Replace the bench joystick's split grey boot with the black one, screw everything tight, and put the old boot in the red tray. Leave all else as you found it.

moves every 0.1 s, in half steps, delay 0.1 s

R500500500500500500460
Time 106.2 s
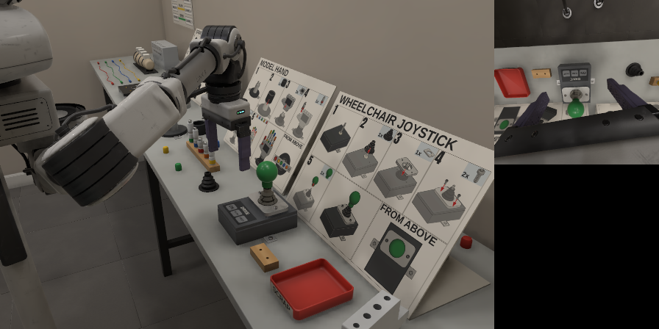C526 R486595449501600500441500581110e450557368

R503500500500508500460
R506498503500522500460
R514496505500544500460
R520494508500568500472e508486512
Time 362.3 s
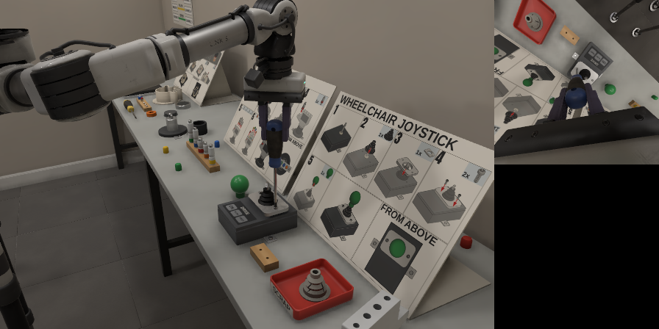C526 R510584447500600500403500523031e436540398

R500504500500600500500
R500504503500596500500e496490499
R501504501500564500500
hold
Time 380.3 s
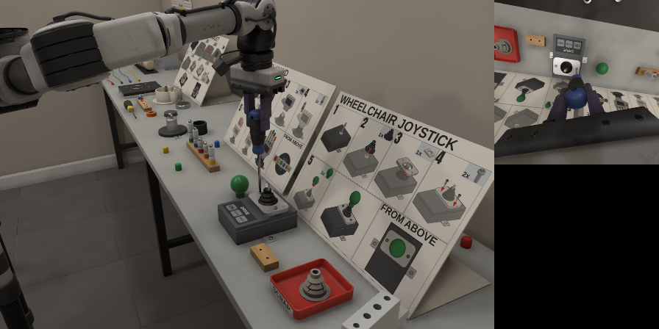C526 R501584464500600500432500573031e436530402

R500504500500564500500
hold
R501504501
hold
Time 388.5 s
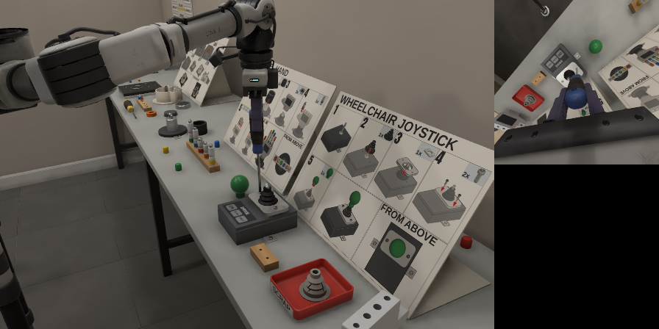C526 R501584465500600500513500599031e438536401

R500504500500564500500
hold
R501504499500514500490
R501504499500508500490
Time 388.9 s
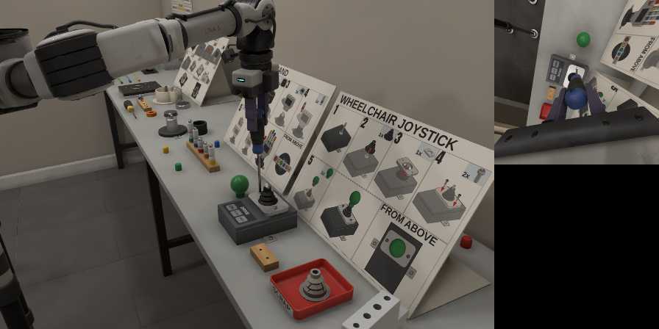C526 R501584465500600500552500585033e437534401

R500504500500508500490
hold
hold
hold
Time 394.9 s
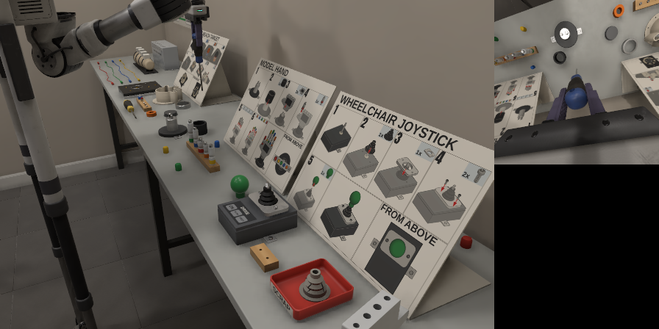C526 R450565622500600500459500591033e447522533

hold
R495504514500498500500
R490514532500496500500
R483536555499490501500
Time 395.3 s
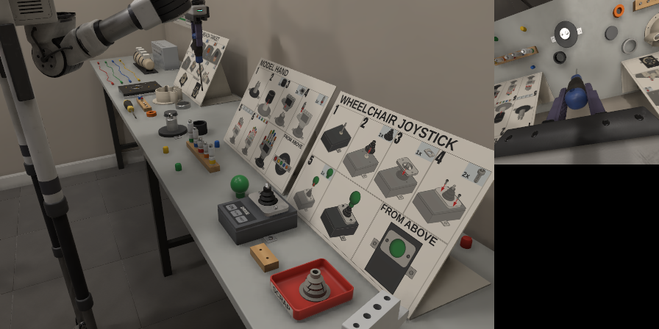C526 R450566623500600500459500591033e447522533

R482562565499488501500
R483592555e514538550
R489608536e514544529
R494602516e513546512
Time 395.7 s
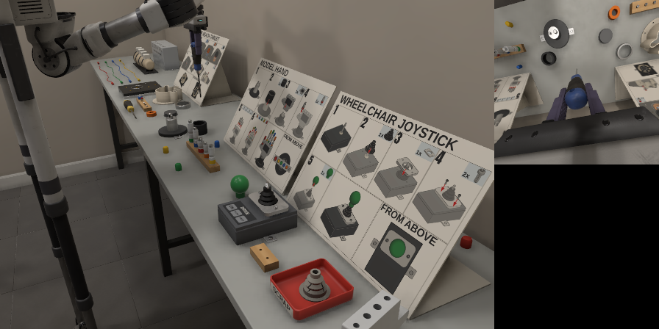C526 R446577634499600499453500588033e450527544

R497582506e510538504
R500554500
R500534500
R500522500
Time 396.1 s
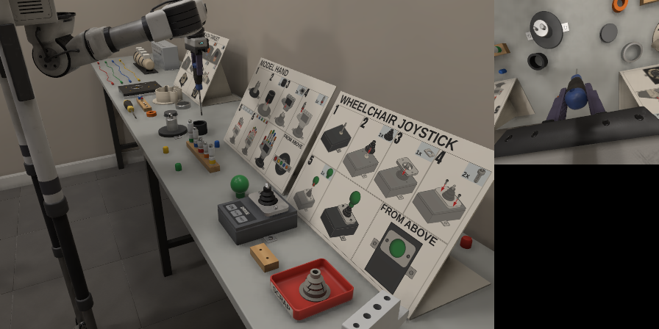C526 R446594636499600500453500588033e452535546

R500518500
hold
hold
hold
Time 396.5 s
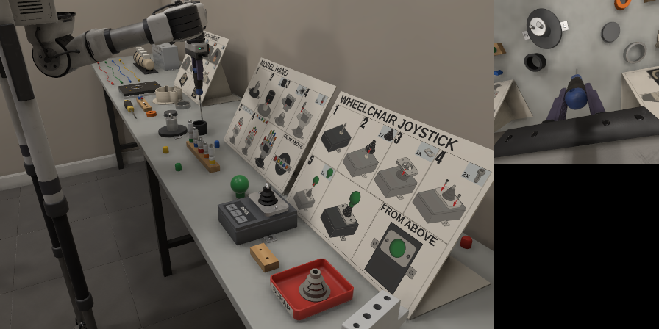C526 R446598636499600500453500588033e452537546

R515502508
R532506515
R554512527
R570520536e500514535
R581534544e499520543
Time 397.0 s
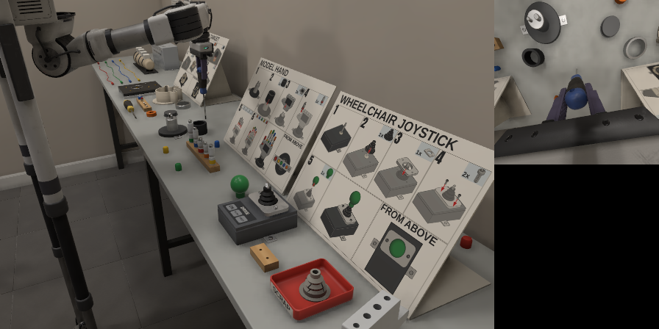C526 R451598639498600499453500588033e452538549

R586550546e499530545
R581566544e498538544
R573578539
R570574536503500497500
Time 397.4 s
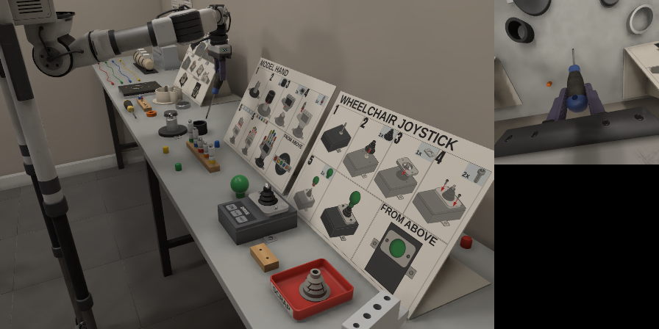C526 R467605647498600499453501588032e452543559

R562574532
R554580527
R544582523e490540537
R533572517
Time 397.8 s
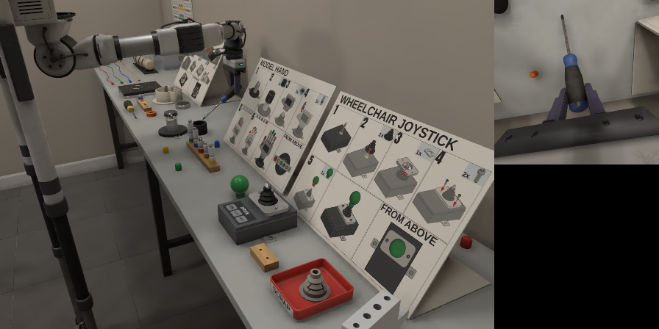C526 R479619654498600499453500588032e450553569

R522556512
R516546509
R512542508
R509538505
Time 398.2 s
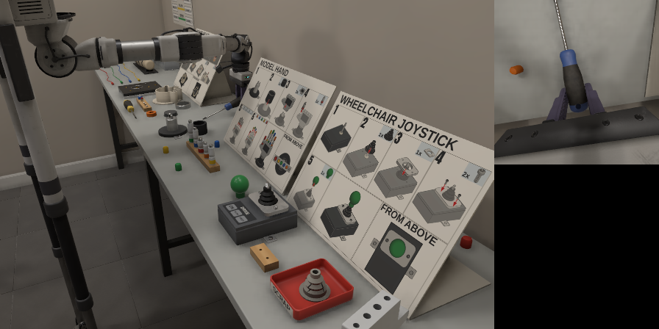C526 R483631656498600498453500588032e448559575

R507532504
R504520501
hold
hold
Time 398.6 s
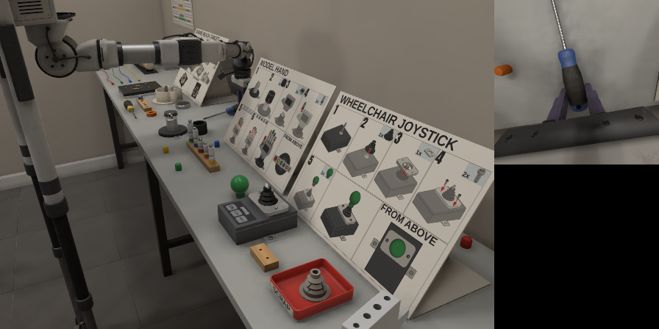C526 R484637657498600499453500588031e447563577

hold
R501502501503500497517
hold
hold
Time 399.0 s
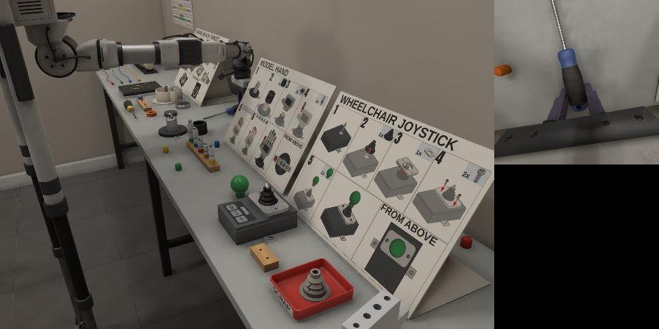C526 R484637657498600499453500588031e447563577

hold
hold
R500500500
hold
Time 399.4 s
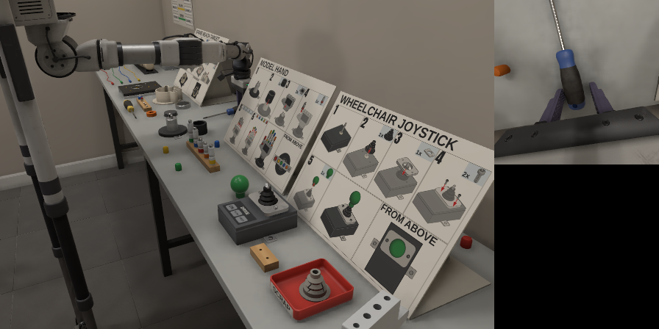C526 R484637657499600500453500588048e448563576

hold
R500482500
R500462500
R500430500e504458490
R497408494500498500514
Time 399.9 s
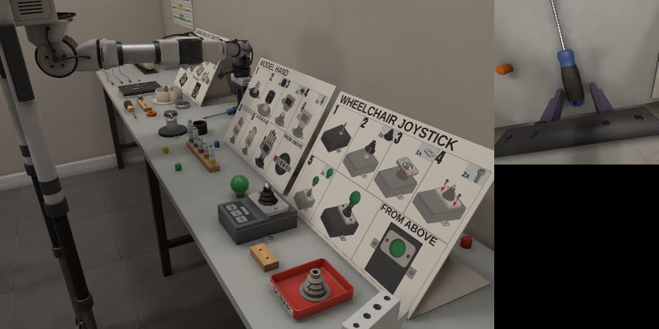C526 R484634657500600500453500588048e448561575

R486388477
R474392452499498501500e517436431
R457420420499488501500
R441456395499480501500
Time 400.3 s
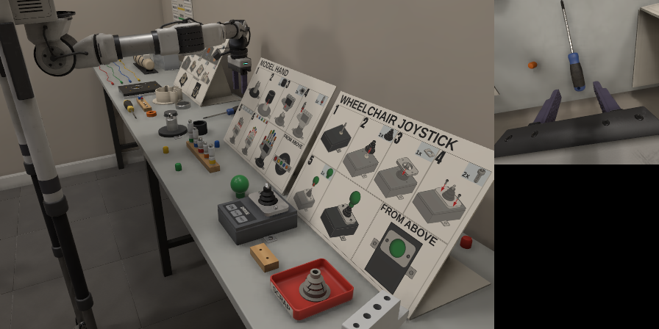C526 R482614653500600500452500588062e451549568

R432484381499476501500e513476363
R432496379499478501500e502478367
R431502377499478501500
R432504376499480501500
